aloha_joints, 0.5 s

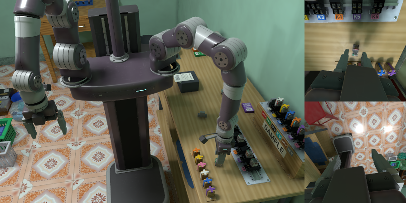R joints 20 -10 41 116 0 34 -20, 306 -279 324, 0 0 -100, 0 -100 0, 94. L joints 34 54 31 93 6 2 38, 335 375 59, 0 0 -100, 98 -20 0, 39. Torso joints 856. Base. Camera 985 2 985, -75 10 -65, 16 99 -3
[0.597, 0.937, 0.548, 1.627, 0.107, 0.031, 0.664, 0.41, 0.351, -0.180, 0.719, 2.017, -0.001, 0.586, -0.351, 1.00, 0.856, 0.000, 0.000, 0.000]

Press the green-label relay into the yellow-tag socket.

[0.599, 1.005, 0.609, 1.504, 0.151, 0.024, 0.619, 0.41, 0.351, -0.181, 0.719, 2.018, -0.001, 0.586, -0.351, 1.00, 0.856, 0.000, 0.000, 0.000]
